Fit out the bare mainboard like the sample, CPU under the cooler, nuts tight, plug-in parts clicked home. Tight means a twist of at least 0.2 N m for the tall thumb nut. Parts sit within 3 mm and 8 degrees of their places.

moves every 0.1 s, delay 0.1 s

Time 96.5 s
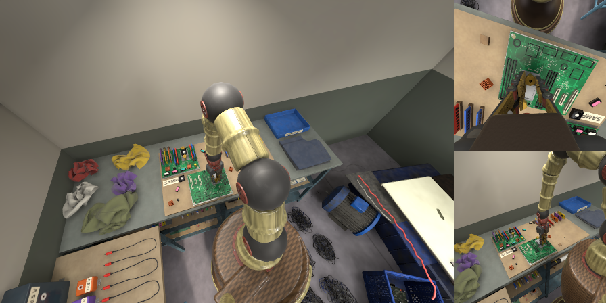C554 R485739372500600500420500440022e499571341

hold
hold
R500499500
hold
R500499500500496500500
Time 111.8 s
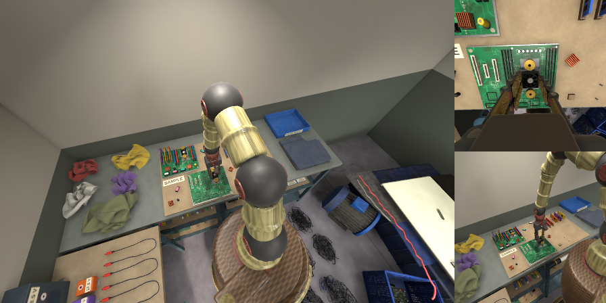C554 R482738382500600500595500532039e499572344

R500505499
R501509499
R501514499
R501518499
hold
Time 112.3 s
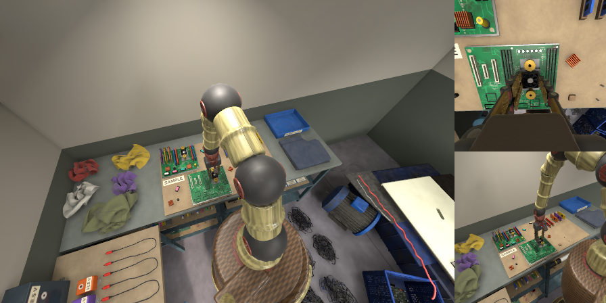C553 R481739383500600500595500532039e497574346

R501518499
hold
hold
R501510499
R501504499
R501500499
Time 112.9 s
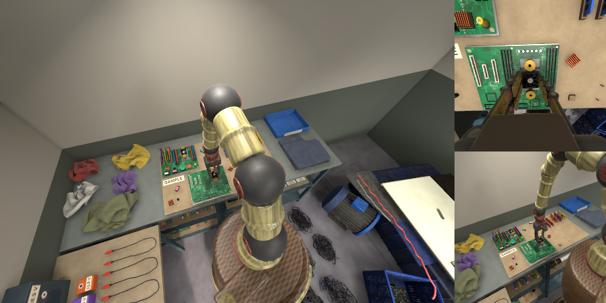C553 R481739384500600500595500532039e497574346

R501497499
R500496499
hold
hold
R500496499500500501510
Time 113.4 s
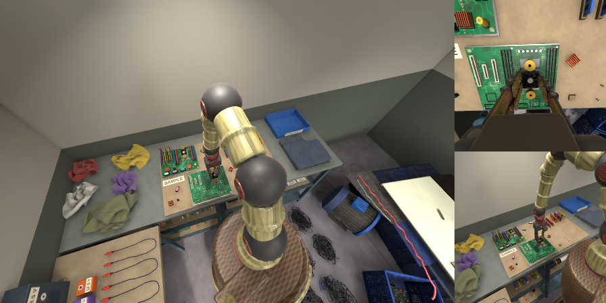C554 R482739381500600500595500532039e498573344

hold
hold
hold
hold
hold
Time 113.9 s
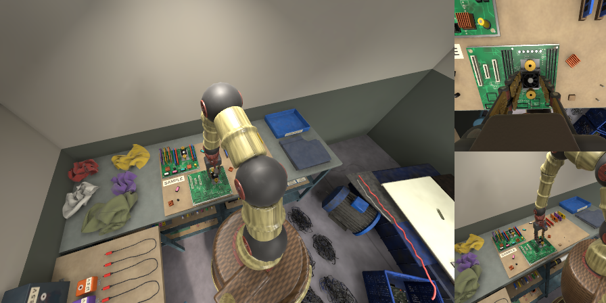C554 R481738382499600500595500532048e499572344

R502494500
R503484500500499500500
R509478505500493500495
R519480511500484500500
R531489519500475500500
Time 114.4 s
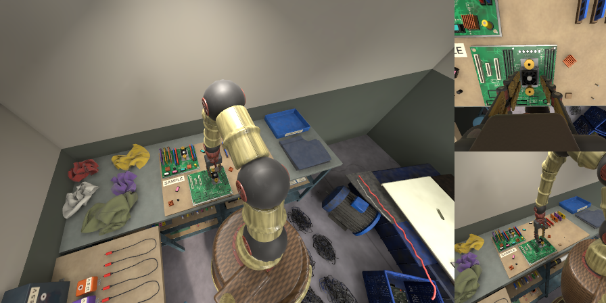C554 R483733383499600500594501535049e501569342

R539501524500468500500
R540510525500467499500
R536513523500470499500
R530514519501475499500
R524517514501479499500
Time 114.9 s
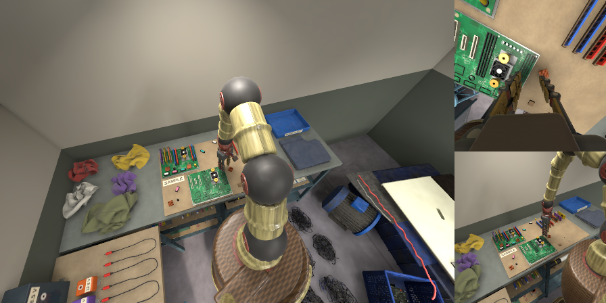C554 R502735395499600499560502580044e513573350

R517518508501485499500
R510517505501491499500
R504512501501496500500
R501505499
hold
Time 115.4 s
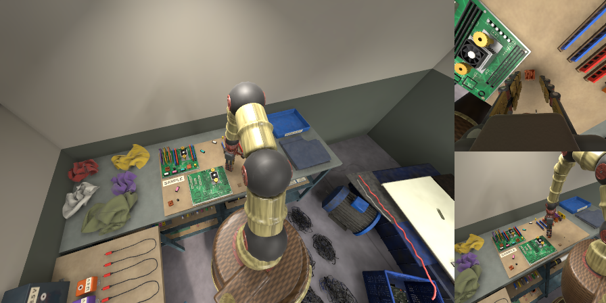C554 R508743399499600499544501590044e516579355

hold
hold
hold
hold
R499498498
hold
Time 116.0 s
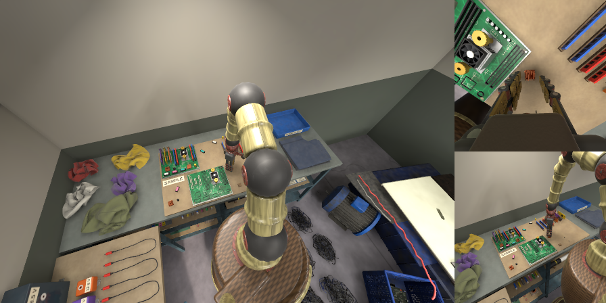C554 R508743399499600499544501590044e516579355

hold
hold
R500504499
R499510499
R499513498500501499500
R499511499
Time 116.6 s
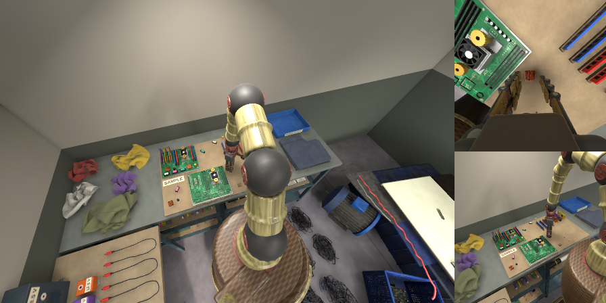C554 R508746399499600499544501590044e516581356

R500509499
R500507499
R500504498
hold
R500498499
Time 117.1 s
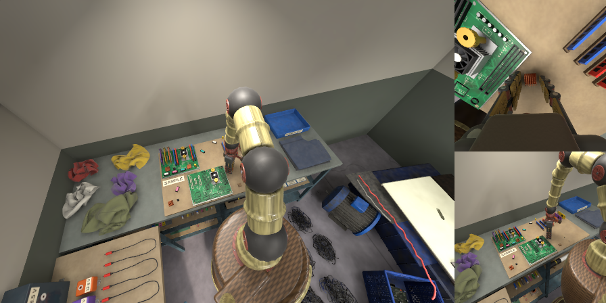C554 R508751399500600499545501589044e515585358

R500498499500500500460
R500498499500500500460
R500498499501500500460
hold
R500498498500500500460
R500498499500500500463
hold
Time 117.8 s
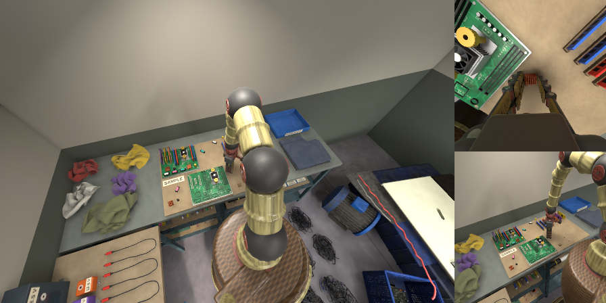C554 R508751399500600500545500589029e515585358

hold
hold
hold
hold
hold
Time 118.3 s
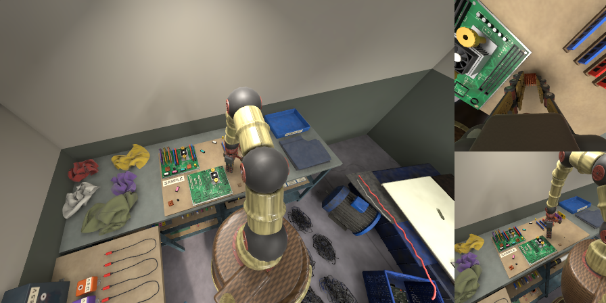C554 R508751399500600500545500589027e515585358

R499488498
R499477496500501500500
R496465488500506500500
R492461476500512500500
R487465464500518500500
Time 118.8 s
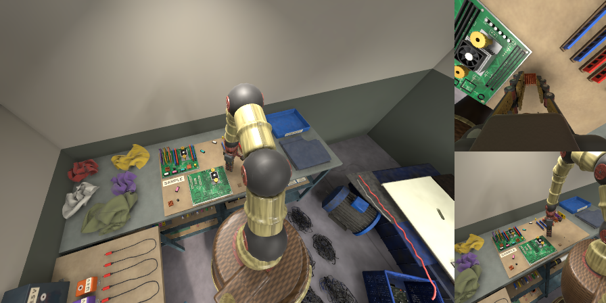C554 R507743397500600500548500588027e515578353

R484475455499523500500
R481485450499527500500
R481491450499528500500
R483496453499525500500
R486500459499522501500
